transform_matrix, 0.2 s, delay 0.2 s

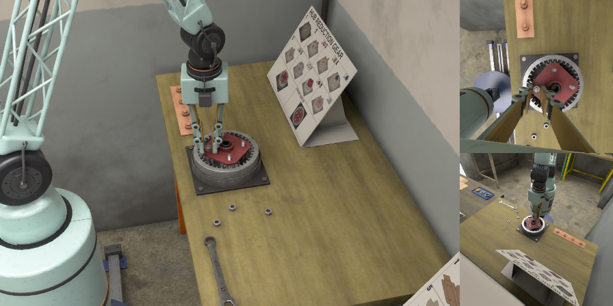R 198 -474 899, 0 0 -100, -18 -98 0, 23. Camera -1043 -289 1938, 74 -15 -65, -21 -98 -1
matrix: 0.983 -0.183 0.002 0.198 -0.183 -0.983 -0.003 -0.474 0.003 0.003 -1.000 0.899; gripper: 0.023

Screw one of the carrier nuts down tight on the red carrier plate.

matrix: 0.996 -0.087 0.002 0.199 -0.087 -0.996 -0.002 -0.474 0.002 0.001 -1.000 0.899; gripper: 0.013
